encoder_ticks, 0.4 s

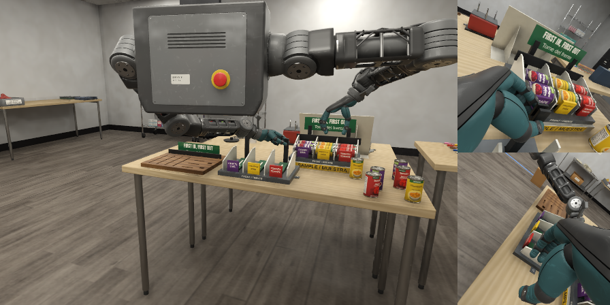R joints 50 98 -63 113 -53 64 102, 373 -398 237, 0 0 -100, 14 99 0, 49, tips 15 15 124, 21 79 126, 4 79 125, -13 79 122. L joints 44 -2 -56 54 77 -22 26, 610 -208 130, -16 -87 -47, -98 18 0, 13, tips 16 -34 123, 24 -62 125, 7 -62 125, -10 -40 61. Torso joints 398. Base. Camera -834 -244 431, 95 21 -24, 21 -98 0
2620,3161,1332,3338,1444,2780,3211,49,15,15,124,21,79,126,4,79,125,-13,79,122,2546,2030,1407,2660,2920,1793,2348,13,16,-34,123,24,-62,125,7,-62,125,-10,-40,61,398,0,0,2048

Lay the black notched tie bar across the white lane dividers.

2620,3161,1332,3338,1444,2780,3211,49,15,15,124,21,79,126,4,79,125,-13,79,122,2546,2030,1407,2660,2920,1793,2348,21,16,-31,124,24,-66,125,7,-67,125,-10,-40,62,398,0,0,2048
